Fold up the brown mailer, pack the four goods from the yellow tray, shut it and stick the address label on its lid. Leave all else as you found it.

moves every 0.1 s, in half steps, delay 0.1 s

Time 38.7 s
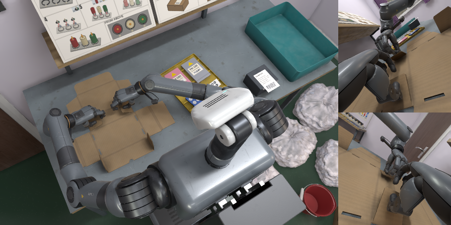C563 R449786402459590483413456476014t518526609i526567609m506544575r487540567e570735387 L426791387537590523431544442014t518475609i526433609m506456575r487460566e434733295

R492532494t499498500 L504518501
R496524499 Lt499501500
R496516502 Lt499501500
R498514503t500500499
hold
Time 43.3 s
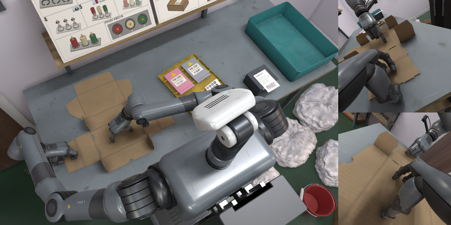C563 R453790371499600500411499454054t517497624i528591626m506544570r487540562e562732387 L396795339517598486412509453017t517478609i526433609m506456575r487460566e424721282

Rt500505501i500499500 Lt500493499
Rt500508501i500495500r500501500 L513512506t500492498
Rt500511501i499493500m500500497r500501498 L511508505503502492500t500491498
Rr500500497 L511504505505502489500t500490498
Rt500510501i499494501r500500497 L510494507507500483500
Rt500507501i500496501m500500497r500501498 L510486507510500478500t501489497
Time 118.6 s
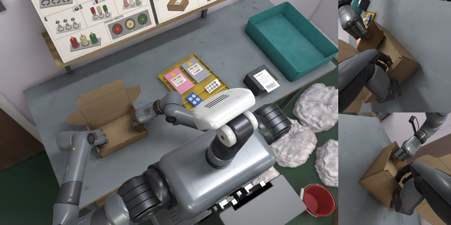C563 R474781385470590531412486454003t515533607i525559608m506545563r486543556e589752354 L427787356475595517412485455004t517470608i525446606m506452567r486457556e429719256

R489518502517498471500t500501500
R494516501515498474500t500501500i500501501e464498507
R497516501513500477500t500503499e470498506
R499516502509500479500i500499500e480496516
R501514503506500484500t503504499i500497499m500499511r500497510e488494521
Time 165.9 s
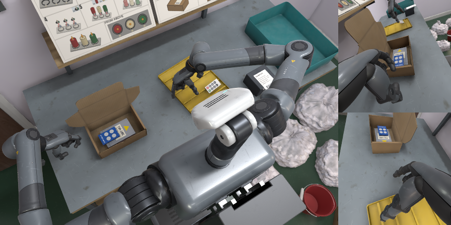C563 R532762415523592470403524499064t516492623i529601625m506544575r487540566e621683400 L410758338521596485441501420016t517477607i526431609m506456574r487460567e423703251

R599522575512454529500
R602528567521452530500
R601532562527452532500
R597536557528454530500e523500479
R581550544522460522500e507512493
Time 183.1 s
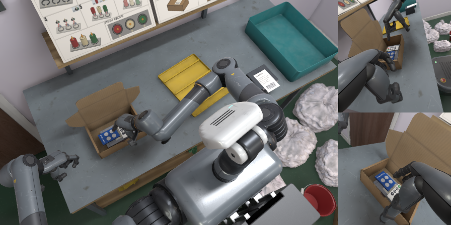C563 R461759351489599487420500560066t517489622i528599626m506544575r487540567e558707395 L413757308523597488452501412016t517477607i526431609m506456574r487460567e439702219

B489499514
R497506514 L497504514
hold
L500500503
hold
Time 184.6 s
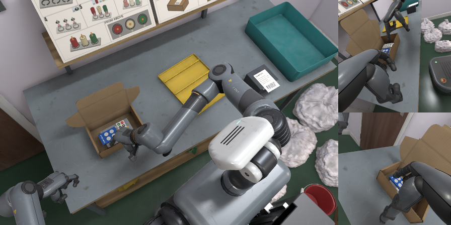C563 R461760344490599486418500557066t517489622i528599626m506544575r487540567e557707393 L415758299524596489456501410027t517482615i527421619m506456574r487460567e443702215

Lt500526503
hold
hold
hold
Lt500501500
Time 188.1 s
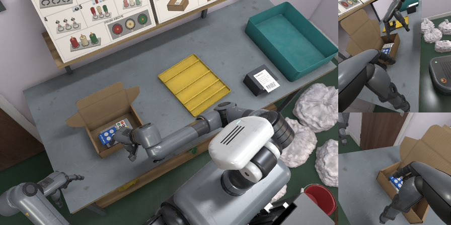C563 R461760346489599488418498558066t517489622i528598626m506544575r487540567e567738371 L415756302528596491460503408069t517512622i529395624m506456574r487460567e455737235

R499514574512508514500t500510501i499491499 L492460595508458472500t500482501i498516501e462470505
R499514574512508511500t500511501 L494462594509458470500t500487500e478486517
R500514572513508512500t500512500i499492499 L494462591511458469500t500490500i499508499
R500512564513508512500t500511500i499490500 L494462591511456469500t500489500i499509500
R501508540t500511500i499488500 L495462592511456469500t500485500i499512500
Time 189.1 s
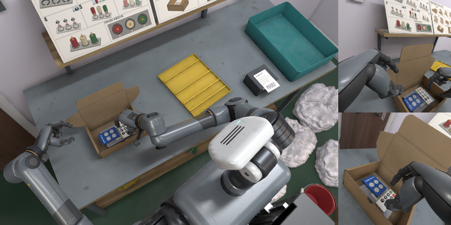C563 R460764368476597502425481563020t517519624i525567625m506544575r487540567e577737375 L412735354565565540539518410016t517477624i526431625m506456574r487460567e451737254

Rt500510500i500494500 L494450591512484473500t500501500
Rt500511500 L492452584512490476500t500497499i499506499r500500499
Rt500503499i499493498 L496470551510494484500t500499500i500501500r500499500
Rt500501500i500499500 L500490517t500498500
Rt500501500i500499500 Lr500500501
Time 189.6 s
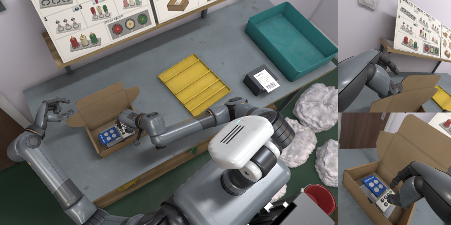C563 R460764368476597501425481563006t517529623i525559624m506544575r487540567e577737375 L411725370571549550549517414013t517475623i525434625m506456574r487459566e449735267

Rt501508499i500495499m500500499r500500499
Rt500502500i500501500m500501500r500499500 Li500499500
Rt499501500r500499500
R499500501m500500501r500500501
R499500501 L501498499
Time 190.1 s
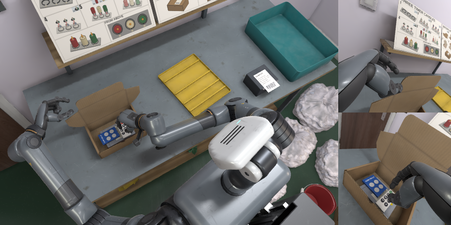C563 R460764368476597501425481563005t517532623i525561625m506544575r487540567e576737375 L411725370571549551549518415013t517474624i525433625m506456574r487460567e449735266

hold
hold
hold
R475524503503502503500 L514510511503500503500t500498500i500502500
R449548507503502506500 L529520522506500503500t500492498i499508498m500500499r500500498
R438556507504500507500 L533526526507500504500t500498500i500503500m500500501r500500499
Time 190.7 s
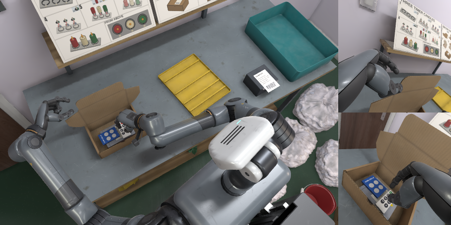C563 R456767369475597503425479563005t516531624i525561625m506544575r487540567e573738373 L413726372570549551549519415012t517474624i525434625m506456574r487460567e451737267

R441554507504500507500 L530524523507500504500t500493498i499507498m500500499r500500498
R446550504506500506500e459502483 L522514515507500504500t500502501i500499501m500500501r500500501
R458544501504500504500e464500485 L509504503507500504500t500498501i500503501
R467534497503500506500 L501500499507500504500
R480524492 L501498499506500503500t500496500i500505500
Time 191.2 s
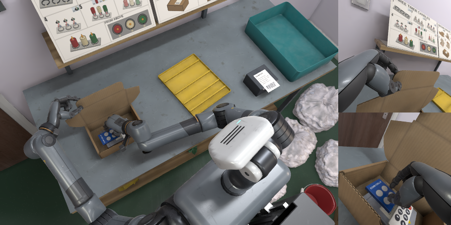C563 R442781371471596506426474562005t516532624i525561625m506544575r487540567e562739368 L418731376568549555548527416005t517470624i525439625m506456575r487460567e455740267

R491518495t501499500 L501500499506500503500t500495500i499507500
Rt501496501 L500502500506500503500t500495500i499506500
Rt501494502 L496504502504500501500t500496500i499507500
Rt500492502 Li500504499
Rt500491503 Lt500493497i499510496m500500499r500500499
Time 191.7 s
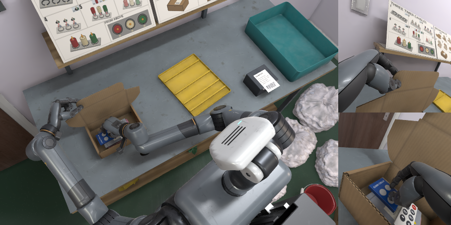C563 R440782370469595507427472562000t518537622i525561625m506544575r487540567e561739367 L419730375567547557547532418000t517465624i524445626m506456575r487460567e456741267

Rt499490503 Lt501486495i499516493m500500497r500500497
Rt499489503 Lt502480492i498521490
Rt499488503 Li499519491m500500497r500500497
Rt499487502 L499500499507500504500m500500497r500500497
Rt498486502 L500502494522500512500m500500497r500500497
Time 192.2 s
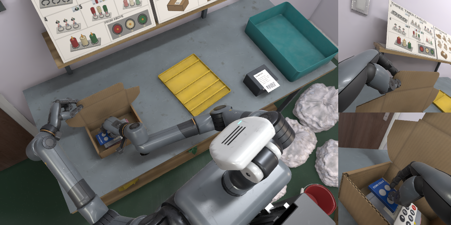C563 R440782370469595507427472562000t518536623i525561625m506544575r487540567e561739367 L419730376567547557547532418000t517463623i524448625m506456572r487460563e457741267

Rt498486502 L503502491534500519500m500500497r500500497
Rt498485503 L504502490540500522500
Rt498485503 L503504489542500523500t501481493m500500497r500500497
L504506487542500523500
Rt497484503 L505508486540502522500
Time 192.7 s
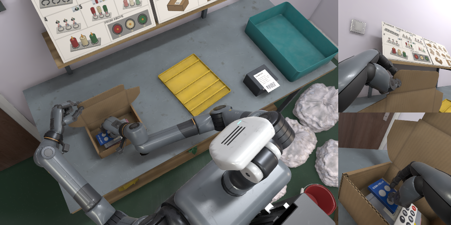C563 R440781370469595507427472562002t518534623i525561625m506544575r487540567e561739367 L420731373558538572538565434000t519464623i524446625m506456567r487460559e466746268

L507510484540502522500t499481493i498521490m500500497r500499498e513506504
Rt497484502 L507514487542500523500e506502500
L505516489543500524500e500500506
Rt498485502 L505520489544502526500m500499499r500498499e493496516
L504522490544502526500e485490519
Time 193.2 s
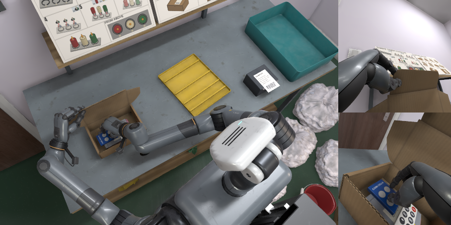C563 R440781369469595507427472562004t517532623i525561625m506544575r487540567e561739367 L422732369552521583520591464000t519463623i524446625m506456564r487459557e468747269

L500522492543500524500e482486527
L498522493542500523500
Rt497485502 L498522496540502522500
L498522496537502522500t498483493e466470539
L496524496530502518500t499490497i499513495e464468529
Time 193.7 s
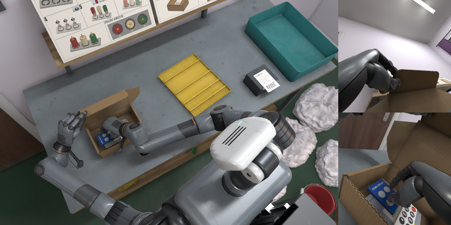C563 R440781370469595507427472562004t517532624i525561625m506544575r487540567e561739367 L424737367550498587499600502000t518463623i524446625m506455563r486457556e463742278

L496528493t500498499i500502499e476480516
L496532493499500501500t501501500i500499500e489492503
Rt497485501 L496536490t501503500i500499499e493496496
L497536492494502497500t501505501i500502499
L497532497493502496500t500505500i500504498
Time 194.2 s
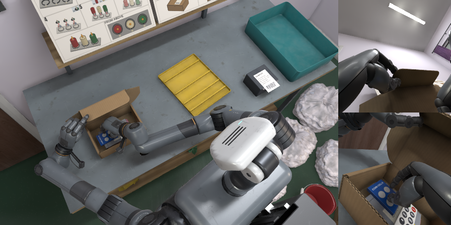C563 R440781369469595507427472562005t517532624i525561625m506544575r487540567e561739367 L424743365549494587494599510001t519463623i525437627m506455563r486457556e459740279

L496528502490502496500t499508501i500499498m500501503r500501503
Rt497485502 L494526503490502496500t498510500i500496497m500501507r500502506
L492516500486504495500t498507500i500498496m500502507r500502507
L484496490474514489500t499504500m500500507r500502507
L471478481464524485500i499506497m500500505r500501505
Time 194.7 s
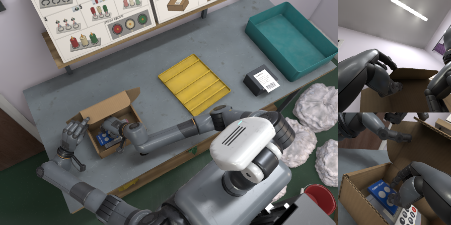C563 R440781369469595507427472562005t517531623i525561625m506544575r487540567e561739367 L423748365552500586499600501015t517474623i526427625m506457570r487459562e459740278

L457470473453528483500i500507498
L444470469442528480500i500507499
L431472465432526479500i500503501r500500501
L427478469426518482500i500500502
L436492483426504488500i500499502m500499501
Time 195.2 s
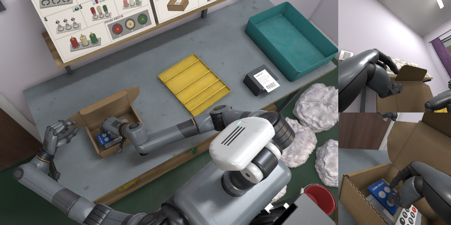C563 R439781369469595507427472562005t516531623i525561625m506544575r487540567e561739367 L410741356573528563511586450012t517475623i525434623m506457574r487460566e445731269

Rt498486503 L453504500429492493500i500499501
L465514511431482497500e476478455
L472522518431478503500
Rt498486502 L474526522431476506500
L475526523434474506500
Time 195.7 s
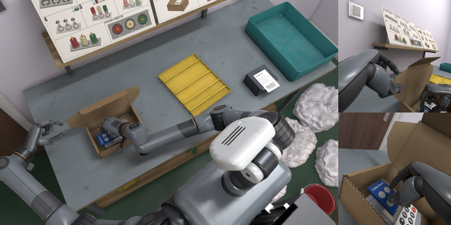C563 R440781369469595507427472562005t516531624i525561625m506544575r487540567e561739367 L399745356569560541523536409013t517474623i525433625m506456575r487460567e438723261

Rt498486501 L475526526432474504500
L476522522444480504500
L485512513469490504500
L496504504490496502500
Rt498487502
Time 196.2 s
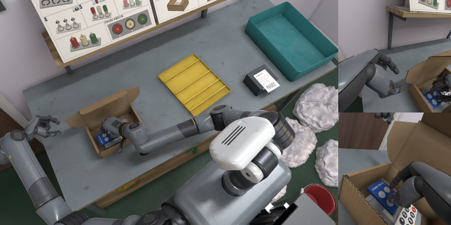C563 R440781370469595507427472562005t517531624i525561625m506544575r487540567e561739367 L394750360562576520537494407013t517474623i525433625m506456575r487460567e434716264

hold
hold
hold
L497504503
Rt498488501
hold
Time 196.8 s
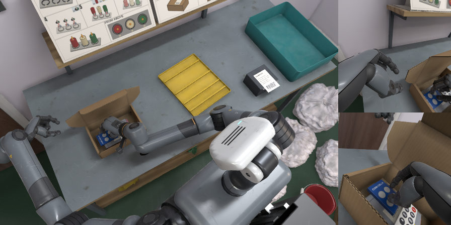C563 R440781369469595507427472562005t517531624i525561625m506544575r487540567e561739367 L394750360562576520538494408013t517474623i525433625m506456575r487460567e434716263

hold
hold
Rt499488502 L520512514497486497500t500499500i500501500
Rt499489502 L542520526493472496500t500498500i500502500
L553524531493466496500t500492498i499508498m500500498r500500498
L549520530493468496500t500496500i500504500m500501500r500499500
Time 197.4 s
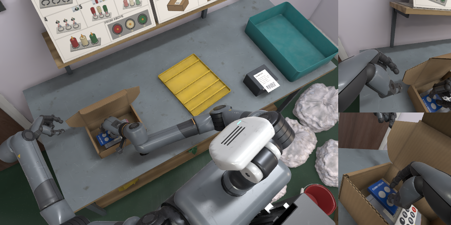C563 R440781369469595507427472562005t517531623i525561625m506544575r487540567e561739367 L399753363560576526550491414012t517473623i525434625m506456575r487460567e437721257

Rt498489503 L532512519496478496500t500497500i500503500r500500501
L513506507500486497500t500499501i500501501m500500501r500500501
L500504500501490499500t500498501i500503501
Rt498489502 L499502499500490500500t500497500i500504500
R503520503 L500500500500492500500t500495500i500505500
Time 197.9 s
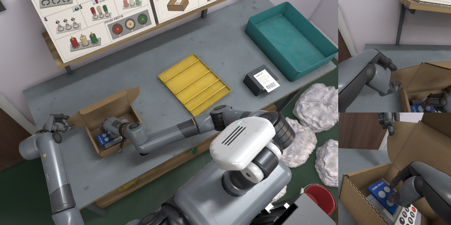C563 R440781369469595507427472562004t517532624i525561625m506544575r487540567e561739367 L405755366556575535564488424004t517468624i525440625m506456575r487460567e439724253

L500504500500492500500t500495500i500506500
L497504500500490500500t500496500
L499504501500492500500t500496500i500500499
L499502501500496500500t500495500i500499499
hold
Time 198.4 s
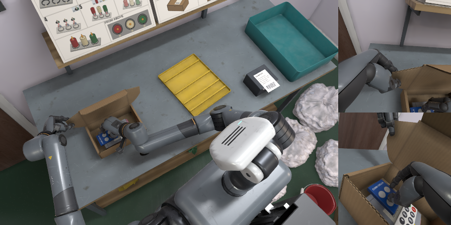C563 R440781369469595507427472562004t517532624i525561625m506544575r487540567e561739367 L405755366553576539570488429000t517462624i524445625m506456575r487460567e440725251

Rt499488501 Lt500498499i500503499
Lt501492496i499511496m500500498r500500498
L500504500499496499500t502485493i499517493m500500497r500500497
L501504496499478499500t502483492i499518492
L505504491500458500500t502483493m500500497r500500497
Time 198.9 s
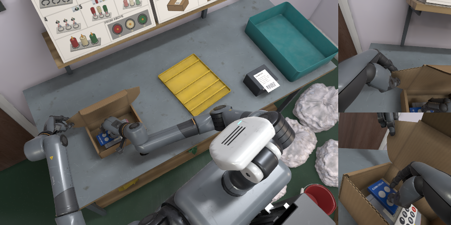C563 R440781369469595507427472562005t517532623i525561625m506544575r487540567e561739367 L405755366551576541572487432000t517459622i524446624m506456573r487460565e441726250

L510504487500450500500m500500497r500500497
L512504487501450499500m500500497
L514504488501450499500m500500497r500500497
Rt498489502 L515504490500452500500
L520504491500456500500t505485494m500500497r500500497
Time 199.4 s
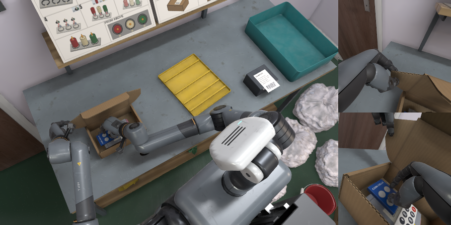C563 R440781369469595507427472562005t517532623i525561625m506544575r487540567e561739367 L408755363528575560595488471000t515457622i524447624m506456569r487460561e452737245

L522502491500460500500
L527502492500464500500m500500497r500499498
L528502497500470500500
L528500499501476499500t505488495i498518492m500500497r500499499
L530500501501484499500t504491496i499514494m500499499
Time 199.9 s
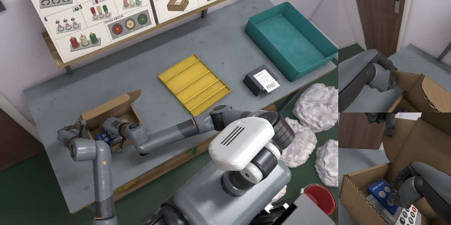C563 R440781369469595507426472562004t516532623i525561625m506544575r487540567e561739367 L413755360506575566599488505000t515456622i524446624m506456565r487459558e462744248

L531504499500500500500t501497499i500505498m500500501
L530510498500514500500t499500500i500500499r500501501e498496476
L527510498499522499500t499500500i500499500e492492470
L525510499499526499500t499500499i500499499
L524508504497530500500t499501499i500500499
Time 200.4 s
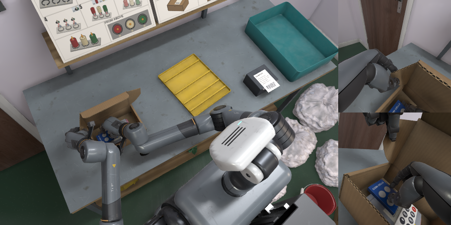C563 R440781369469595507427472562004t517532623i525561625m506544575r487540567e561739367 L420756359510575566599488499000t515459622i525441625m506456565r487459558e463744243

L523506508497532500500t500506499i500497499m500500501r500500501
L521504509500534500500t501515501i501491500m500501505r500500504
Rt499490503 L520504508500536500500t501520501i501487500m500500506r500501506
L514504508499536499500t501519500i501489499m500500506r500500506
L506502506499538499500t501508500i501493499m500500505r500500504
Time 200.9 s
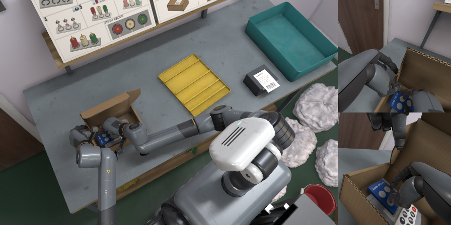C563 R440781369469595507427472562004t517532623i525561625m506544575r487540567e561739367 L426756359529575559594488469018t516476623i526427625m506456570r487460563e457739238

Rt499489502 L496502496499540499500t501500500r500499503e454454478
L484502488499544499500i500501500m500500502r500500502
Rt499488501 L466502481500548500500t500497501i500503501
L449500479500552500500i500505501
L425498486499554499500i500505500
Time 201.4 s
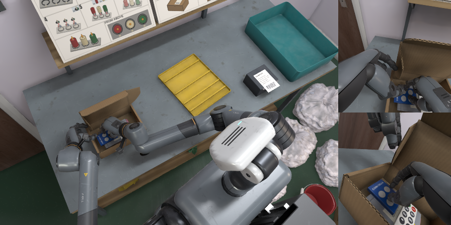C563 R440781369469595507427472562004t517533624i525561625m506544575r487540567e561739367 L423757356550576542574488434023t517479624i526423625m506456574r487460567e444724234

L412494499500554500500
Rt498488502 L442492506500534500500i500503500
L480496503500514500500
hold
hold
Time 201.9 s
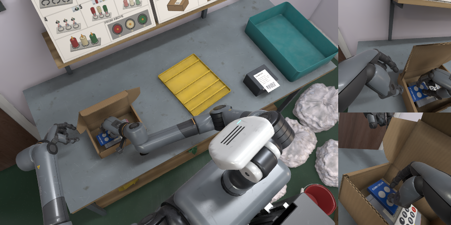C563 R440781369469595507427472562004t517532623i525561625m506544575r487540567e561739367 L410755354561576524550488414020t517479624i526428625m506456575r487460567e436718243

hold
hold
R502498504 L505510472505522515500
R507476504t498484501i500503500 L511516442511546529500
R533460503500500497500t498484500i500506500 L518518432512554534500
